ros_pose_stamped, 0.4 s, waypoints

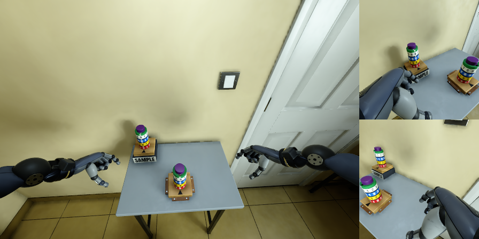R 422 -285 186, -10 49 -86, 98 21 0, 51, tips 15 2 124, 15 92 126, 7 44 74, -10 40 66, -21 39 59. L 423 241 185, -10 -49 -87, -98 21 0, 51, tips 15 -2 124, 15 -92 125, 6 -44 74, -10 -41 66, -21 -39 60. Base. Camera 135 -5 683, 76 -4 -64, -6 -100 0
right_pose: {position: {x: 0.4217, y: -0.2847, z: 0.1855}, orientation: {x: -0.607, y: -0.751, z: -0.164, w: 0.202}}
right_gripper: {position: 0.0509}
right_thumb: {thumb_x: 0.0150, thumb_y: 0.0018, thumb_z: 0.1244}
right_index: {index_x: 0.0146, index_y: 0.0917, index_z: 0.1258}
right_middle: {middle_x: 0.0065, middle_y: 0.0437, middle_z: 0.0740}
right_ring: {ring_x: -0.0099, ring_y: 0.0398, ring_z: 0.0661}
right_little: {little_x: -0.0215, little_y: 0.0392, little_z: 0.0592}
left_pose: {position: {x: 0.4233, y: 0.2410, z: 0.1853}, orientation: {x: 0.609, y: -0.750, z: 0.164, w: 0.200}}
left_gripper: {position: 0.0507}
left_thumb: {thumb_x: 0.0151, thumb_y: -0.0020, thumb_z: 0.1243}
left_index: {index_x: 0.0145, index_y: -0.0916, index_z: 0.1252}
left_middle: {middle_x: 0.0062, middle_y: -0.0438, middle_z: 0.0742}
left_ring: {ring_x: -0.0097, ring_y: -0.0406, ring_z: 0.0663}
left_little: {little_x: -0.0214, little_y: -0.0390, little_z: 0.0597}
base: {forward: 0.0000, left: 0.0000, turn_left: 0.000}

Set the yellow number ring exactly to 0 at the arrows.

finished: true
